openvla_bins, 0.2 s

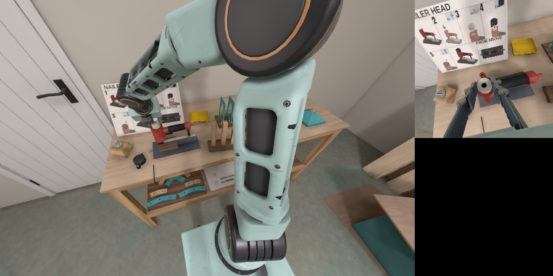R -244 -78 636, -17 16 97, 95 -22 21, 37. Base. Camera 616, 0 -69 -72

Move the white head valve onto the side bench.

123 121 115 128 129 129 56 128 128 128
